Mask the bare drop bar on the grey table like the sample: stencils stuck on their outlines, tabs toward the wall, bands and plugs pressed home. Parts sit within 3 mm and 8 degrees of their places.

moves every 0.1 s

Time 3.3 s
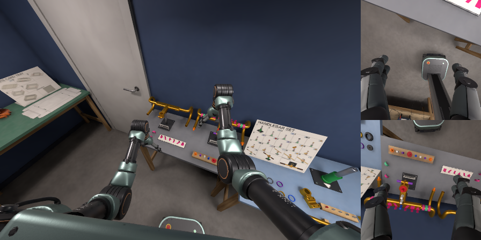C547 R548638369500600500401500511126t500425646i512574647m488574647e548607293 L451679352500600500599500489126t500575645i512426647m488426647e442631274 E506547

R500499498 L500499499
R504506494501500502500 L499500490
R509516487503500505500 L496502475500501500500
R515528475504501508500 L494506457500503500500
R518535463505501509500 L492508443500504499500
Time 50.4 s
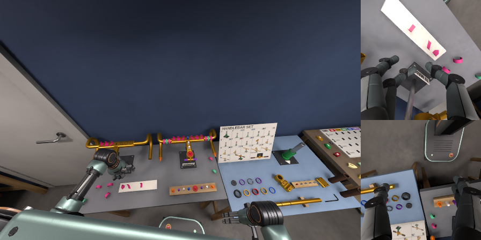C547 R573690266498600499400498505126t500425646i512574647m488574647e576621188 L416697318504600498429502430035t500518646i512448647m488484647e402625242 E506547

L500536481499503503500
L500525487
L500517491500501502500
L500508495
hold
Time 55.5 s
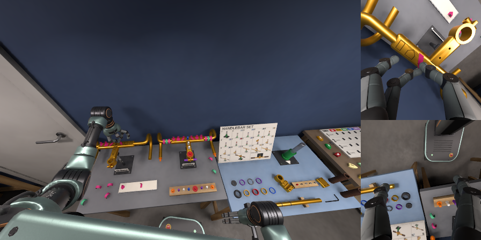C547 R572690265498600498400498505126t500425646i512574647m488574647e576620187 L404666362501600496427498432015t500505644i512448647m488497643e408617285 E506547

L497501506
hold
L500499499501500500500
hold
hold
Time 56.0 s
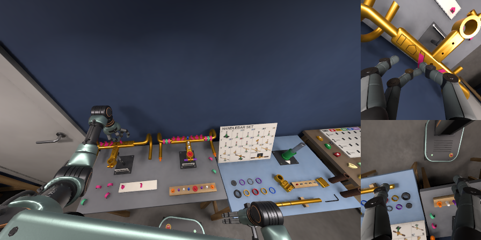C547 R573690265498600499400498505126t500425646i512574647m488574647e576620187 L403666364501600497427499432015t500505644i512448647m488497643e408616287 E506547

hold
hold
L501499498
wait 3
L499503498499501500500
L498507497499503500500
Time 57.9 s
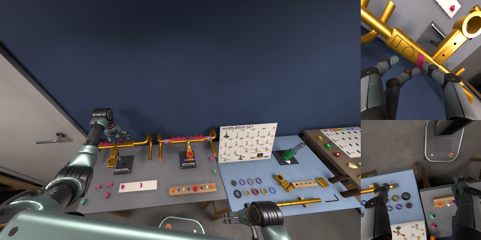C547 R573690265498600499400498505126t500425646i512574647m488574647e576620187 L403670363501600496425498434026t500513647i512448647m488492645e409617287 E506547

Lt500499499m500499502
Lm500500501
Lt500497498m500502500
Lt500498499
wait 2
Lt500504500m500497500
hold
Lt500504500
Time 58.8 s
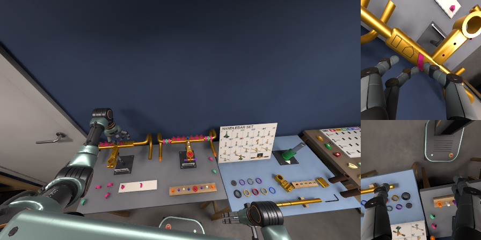C547 R572690265498600499400498505126t500425646i512574647m488574647e576620187 L402670363501600496425498434029t500515646i512448647m488489647e409617287 E506547

Lt500504500m500497500
Lm500497500
Lm500497500
Lm500496500
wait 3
L504498500
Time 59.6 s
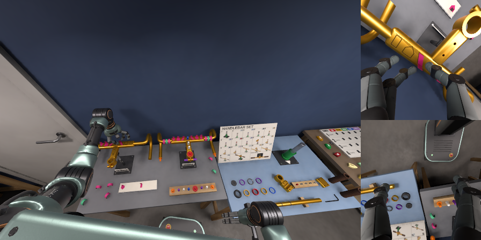C547 R573690265498600499400498505126t500425646i512574647m488574647e576620187 L403670363501600496425498434034t500518646i512448647m488484647e409617287 E506547

L508498501
L511499502
L510500502
L507502501
L503503499
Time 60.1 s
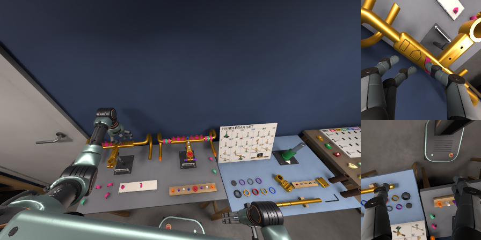C547 R572690265498600499400498505126t500425646i512574647m488574647e575620187 L407671365501600496425498434034t500518646i512448647m488484647e412617288 E506547

L500505498
L500506498
hold
L501505499
Lt500502502
Lt500503502
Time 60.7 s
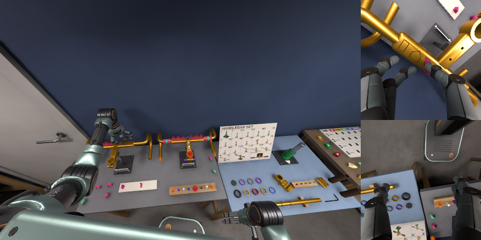C547 R572690266498600499400498505126t500425646i512574647m488574647e575621188 L406672365500600496425497434034t500517645i512448647m488484647e412618289 E506547

L500503499t500504503
L500492499
L501481495500500500500t500504502
L507477479502499501500t500501500
L515484460502499501500t500498498
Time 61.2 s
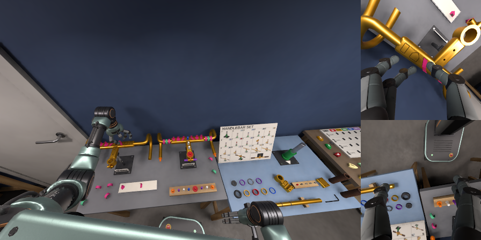C547 R573690265498600498400498505126t500425646i512574647m488574647e576620187 L409665359499600497425497433037t500520647i512448647m488484647e410618284 E506547

L520503446502498502500
L520520443502498503500t500498499
L517534444501497503500
L512541448501497502500
L504546453501498501500
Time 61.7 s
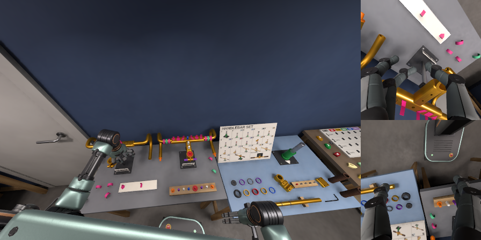C547 R572690266498600499400498505126t500425646i512574647m488574647e576621188 L416679333494600500428496430035t500518646i512448647m488484647e406627258 E506547

L496548456
L488550459499501499500
L483550462499502497500
L483544469499502496500
L486534477499502496500
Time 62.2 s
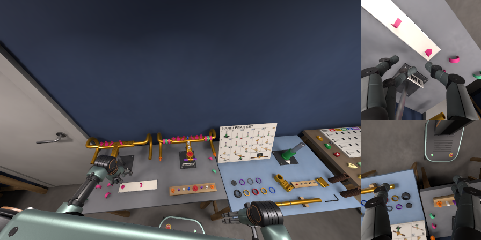C547 R573690266498600499400498505126t500425646i512574647m488574647e576621188 L410704314498600499427498432034t500518646i512448647m488484647e402625240 E506547

L490523485498501497500
L494514491
L498507496
L500502498500501500500
hold
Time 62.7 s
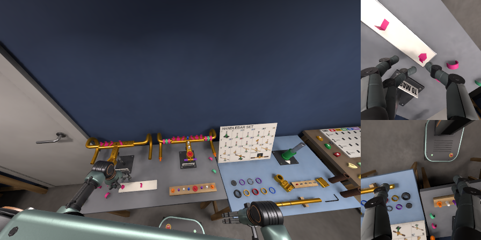C547 R572690266498600499400498505126t500425646i512574647m488574647e576621188 L407710311500600498426499433034t500518646i512448647m488484647e401624238 E506547

hold
L500506500500499500500
L500513500
L501517500
L501517500
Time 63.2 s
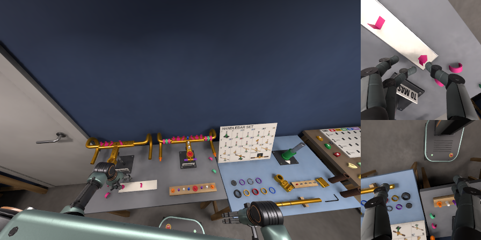C547 R573690266498600499400498505126t500425646i512574647m488574647e576621188 L408715311500600497426499432034t500518646i512448647m488484647e404626239 E506547

L501514499
L500508499
L500503500
L500501500
hold
hold
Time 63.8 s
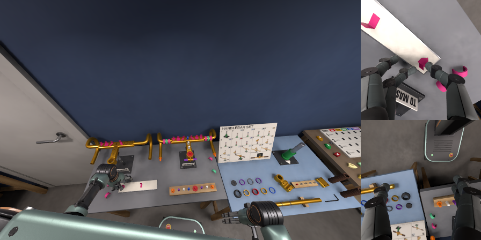C547 R573690266498600499400498505126t500425646i512574647m488574647e576621188 L407719311500600498426499432034t500518646i512448647m488484647e406627240 E506547

Lt500495500m500503500
Lt500494499m500507498
Lt500493499
Lt500493498m500507497
Lt500493498m500506498
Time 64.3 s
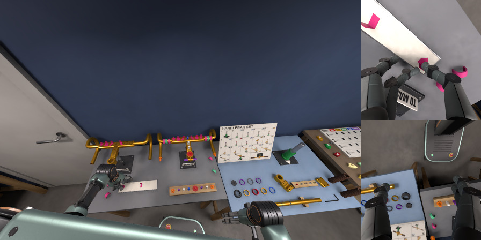C547 R573690266498600499400498505126t500425646i512574647m488574647e576621188 L407719311500600498426499432022t500509644i512448647m488492644e406627240 E506547

Lt500494498m500505498
Lt500495498m500505498
Lt500497499m500505498
Lt500497500
Lm500505498
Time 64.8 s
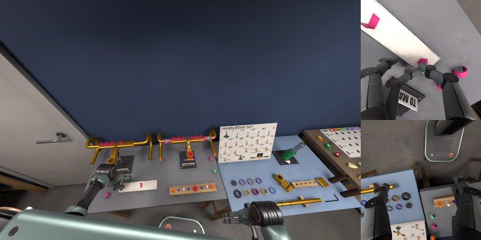C547 R573690266498600499400498505126t500425646i512574647m488574647e576621188 L407719311500600498426499432016t500505644i512448647m488495643e406627240 E506547

hold
Lt500498500
L500498500
L500494499t500499499m500505498
L501486500
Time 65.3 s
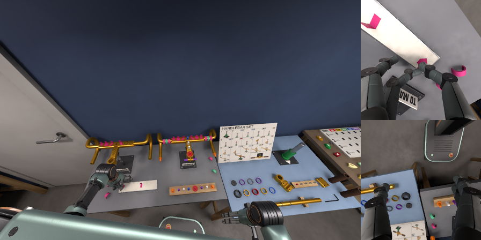C547 R572690266498600499400498505126t500425646i512574647m488574647e576621188 L407717311500600497426498432016t500505644i512448647m488496643e406627240 E506547

L505470505501500503500
L509454511502500506500
L512447519502500508500
L513449525500500508500
L513451532499499507500
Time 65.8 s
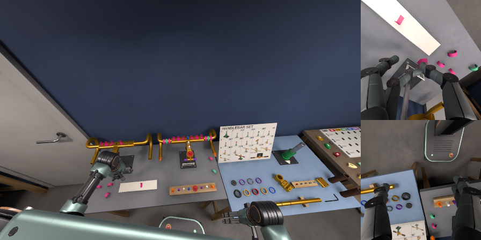C547 R573690266498600499400498505126t500425646i512574647m488574647e576621188 L412694320489599500427492432016t500505644i512448647m488496643e404626241 E506547

L511453535499499505500
L508455538499500501500
L504458540498501498500
L501460543498501496500
L499464544499501494500
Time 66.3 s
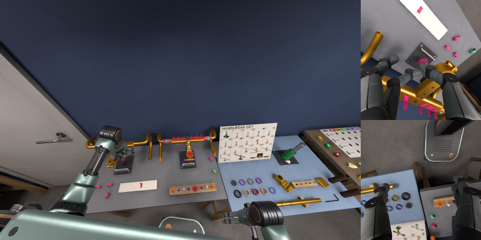C547 R572690266498600499400498505126t500425646i512574647m488574647e576621188 L415673340491600497427491433016t500505644i512448647m488496643e409627261 E506547

L497469549500500494500
L495478550500500494500
L496488545500500495500
L496497537501499496500
L497502523
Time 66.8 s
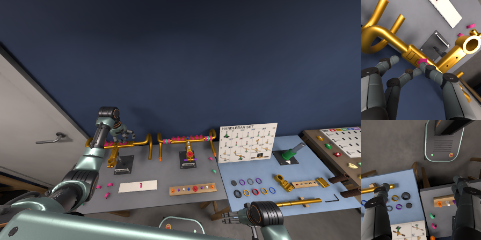C547 R572690265498600498400498505126t500425646i512574647m488574647e576620187 L413666362500600497427498432016t500505644i512448647m488496643e413620284 E506547

L498501512
L499500504501500500500
hold
hold
hold
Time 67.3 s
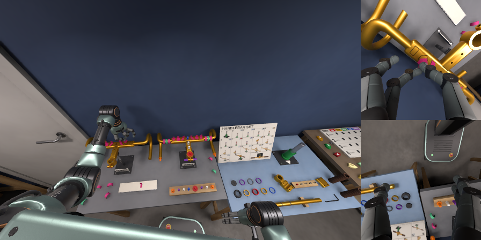C547 R572690265498600499400498505126t500425646i512574647m488574647e576620187 L413666365500600497427498432016t500505644i512448647m488496643e414619288 E506547

L500504499498500500500
L500508498496500499500
L500509498
L500507499
L501504499
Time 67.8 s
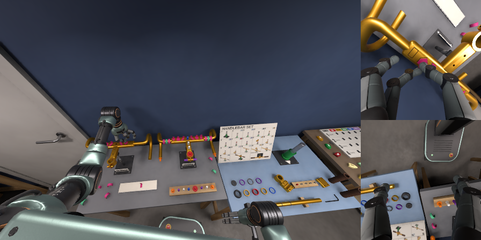C547 R572690265498600499400498505126t500425646i512574647m488574647e576620187 L412670364501600494427496432016t500505644i512448647m488496643e415618289 E506547

L501502499
hold
hold
hold
Lt500507502m500496502
Lm500495502
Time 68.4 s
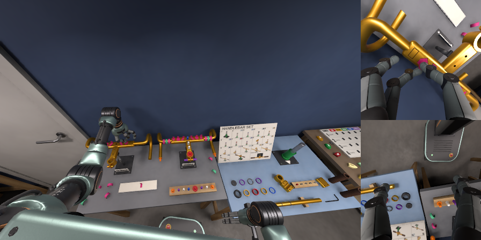C547 R572690265498600499400498505126t500425646i512574647m488574647e576620187 L412670365501600494427497432019t500508645i512448647m488495643e416618289 E506547

Lt500508503m500494503
Lt500503501
Lt500499500m500500501
Lt500498499m500501501
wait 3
Lt500504500m500497500
hold
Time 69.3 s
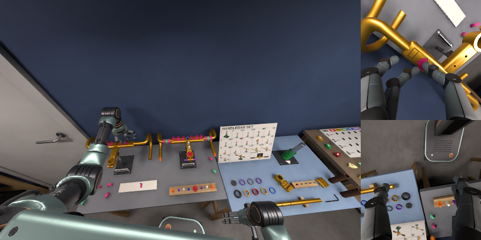C547 R572690265498600499400498505126t500425646i512574647m488574647e576620187 L412671365501600494427497432026t500513646i512448647m488491646e416618289 E506547

Lt500504500
Lt500504500m500497500
Lm500497500
Lm500496500
Lm500496500
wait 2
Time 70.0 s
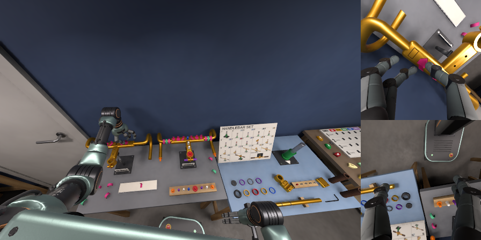C547 R572690265498600499400498505126t500425646i512574647m488574647e576620187 L412671365501600494427497432034t500517646i512448647m488484646e416618289 E506547

L502499500
L504499501
L505499502
L504500502
L503502501
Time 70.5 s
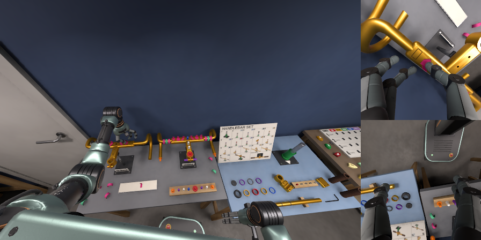C547 R572690265498600499400498505126t500425646i512574647m488574647e576620187 L414671366501600494427497432034t500518646i512448647m488484646e417618290 E506547

L501504500
L500505499
L500506498
hold
L501506499t500501501
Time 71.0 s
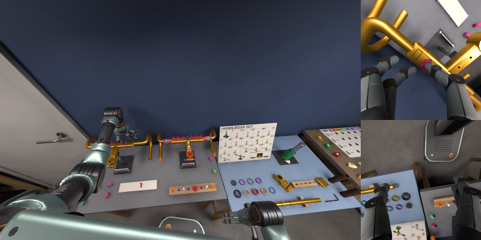C547 R572690266498600499400498505126t500425646i512574647m488574647e575621188 L414672367500600494427496432033t500516645i512448647m488484646e417618291 E506547

Lt500502502
Lt500503502
L500504499t500503503
L500493499
L501481496500500500500t500503502
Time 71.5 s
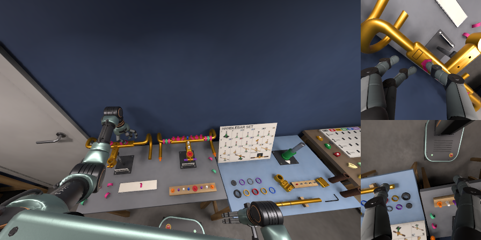C547 R572690265498600499400498505126t500425646i512574647m488574647e575621188 L414670366500600494427496432036t500519648i512448647m488484646e418618291 E506547

L508476481501501500500t500501500
L517482462t500498498
L522503448501501500500
L523523446501501501500
L522538450
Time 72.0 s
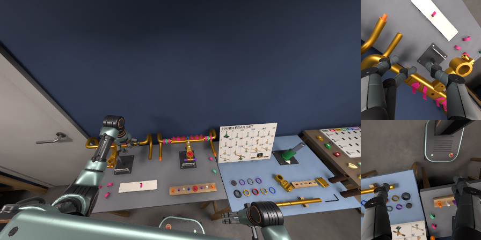C547 R572690265498600499400498505126t500425646i512574647m488574647e576620188 L423671346499600496426497433034t500518646i512448647m488484646e415626274 E506547

L520545455
L519548458
L518550458500500499500
L517549458501499499500
L517548459
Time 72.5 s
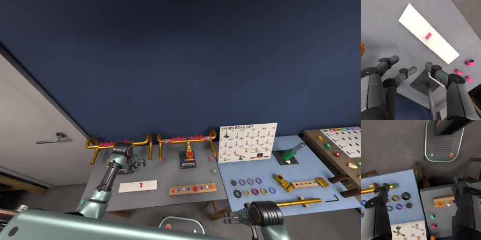C547 R572690265498600498400498505126t500425646i512574647m488574647e576621188 L433696324500600496426497433034t500518646i512448647m488484646e422633250 E506547

L515541465
L512532473501500500500
L508523481
L505515488
L502506495
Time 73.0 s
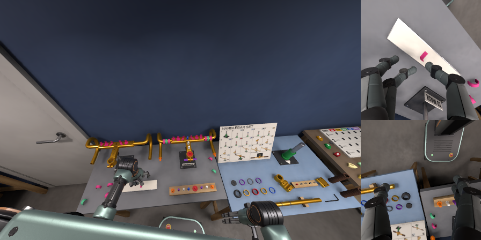C547 R572690266498600499400498505126t500425646i512574647m488574647e575621188 L437709314500600497426498433034t500518646i512448647m488484646e428635239 E506547

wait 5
L499500500
hold
hold
L500499500
hold
L500501500
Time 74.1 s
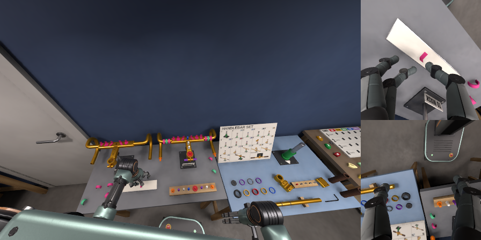C547 R572690266498600499400498505126t500425646i512574647m488574647e575621188 L437710314500600497426498433034t500518646i512448647m488484646e428635238 E506547

L500507500
L500513499
L501517499
L501517499
L500513499501499500500
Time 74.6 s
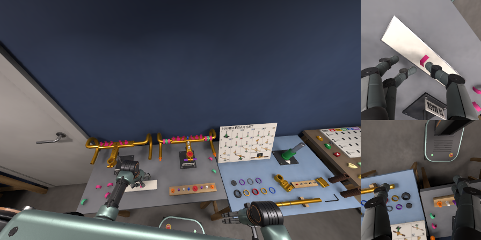C547 R572690266498600499400498505126t500425646i512574647m488574647e576621188 L437716314500600497426498433034t500518646i512448647m488484646e430635240 E506547

L499508499
L500504499500500500500
L500501500
hold
hold
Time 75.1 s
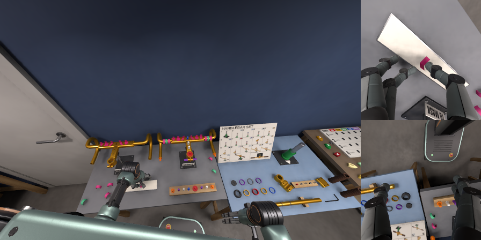C547 R572690266498600499400498505126t500425646i512574647m488574647e575621188 L437719314500600497427498432034t500518646i512448647m488484646e430635240 E506547

hold
Lt500496500m500503500
Lt500494499m500507498
Lt500494499
Lt500493498m500507497
Lt500493499m500506498
Lt500494498m500505498
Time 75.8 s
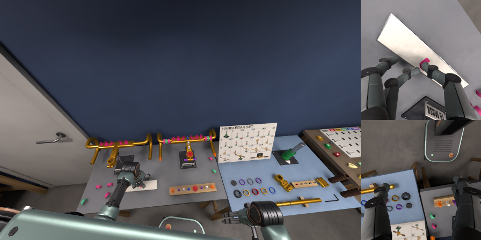C547 R572690266498600499400498505126t500425646i512574647m488574647e575621188 L437719314500600497427498432021t500509644i512448647m488493644e430635240 E506547

Lt500495499m500505499
Lt500497499m500505499
Lt500496499m500505498
Lm500506497
Lt500496499m500506497
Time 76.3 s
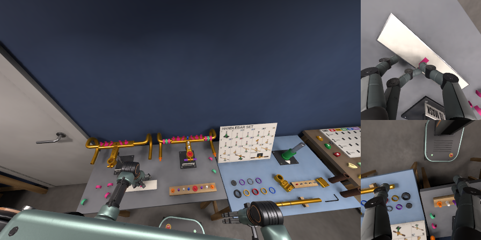C547 R572690266498600499400498505126t500425646i512574647m488574647e575621188 L437719314500600497427498432016t500505644i512448647m488496643e430635240 E506547

Lt500496499m500506497
L500498499
L500493500
L499485501
L496467510
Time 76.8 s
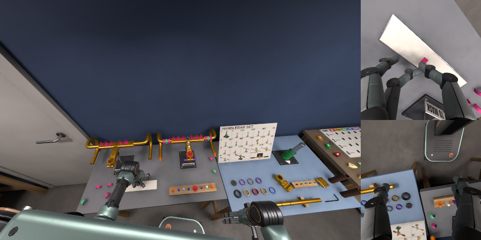C547 R572690266498600499400498505126t500425646i512574647m488574647e575621188 L437716314500600497427498432015t500504644i512448647m488496643e430635240 E506547

L493450519
L491442529499500500500
L488444534
L487448538498500500500
L486448541
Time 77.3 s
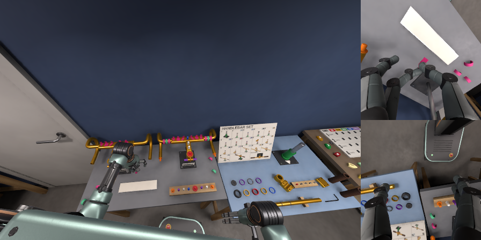C547 R572690266498600499400498505126t500425646i512574647m488574647e576621188 L432690328500600496427497432015t500504644i512448647m488496643e422633252 E506547

L485450543499500499500
L484453544
L483458549
L484466550
L485480546501500500500
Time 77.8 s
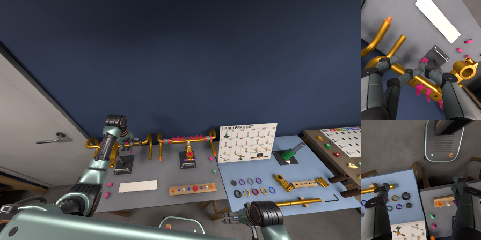C547 R573690265498600499400498505126t500425646i512574647m488574647e576621188 L424667352501600495426497432015t500504644i512448647m488496643e417626278 E506547

L487492539502500501500
L491500527502500501500
L495501516502500501500
L498500506
hold
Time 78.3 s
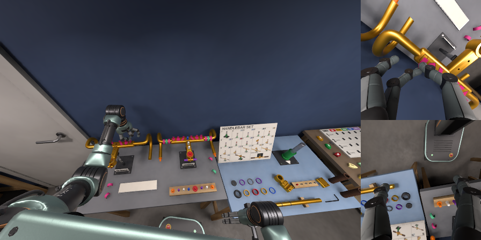C547 R572690265498600499400498505126t500425646i512574647m488574647e576620187 L420666365500600497427498432015t500504644i512448647m488496643e419620288 E506547

L500499499
hold
L500501499
L501504499498501500500
L501508498495502500500
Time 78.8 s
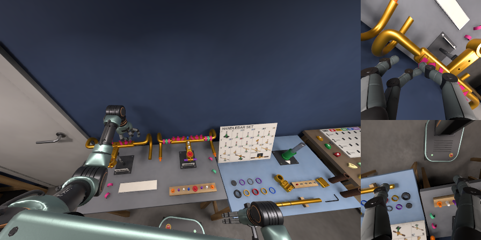C547 R572690265498600499400498505126t500425646i512574647m488574647e576620187 L420667365500600496426498433015t500504644i512448647m488496643e420620289 E506547

L501508498496502500500
L500506499
L499504499
L500502498
L500501498
